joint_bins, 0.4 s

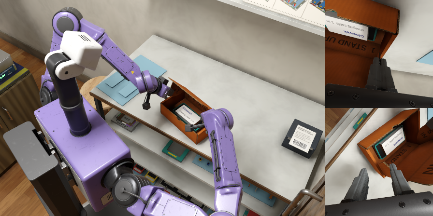R joints 122 72 72 125 -53 -71 88, 469 -172 159, 32 46 -83, 19 83 53, 45. L joints 156 11 41 126 -79 -50 124, 486 70 128, 66 2 -75, -10 99 -6, 2. Torso joints 664. Base. Camera -122 -623 1131, 40 49 -77, 77 -63 0

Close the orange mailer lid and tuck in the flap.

117 131 131 100 192 127 102 122 128 128 128 128 128 128 128 8 128 128 128 128
